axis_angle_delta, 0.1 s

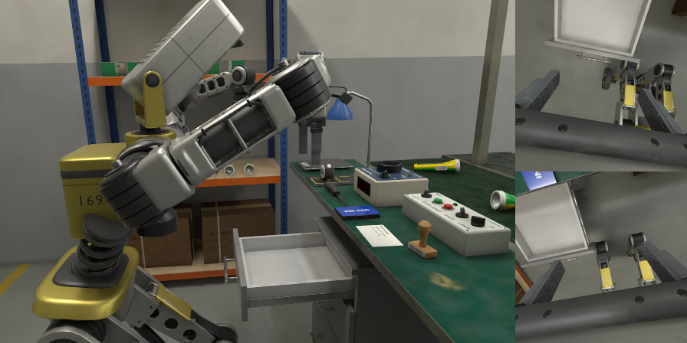R 398 67 965, 0 0 -100, 0 -100 0, 110. L 269 348 945, 1 -4 -100, -3 -100 4, 110. Camera 173 -794 1150, 11 96 -25, 99 -12 -2

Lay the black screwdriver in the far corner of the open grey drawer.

right position: 0.0 0.0 0.0
left position: 1.3 1.0 -0.3; rotation: -0.78 -0.30 -0.55 4.6
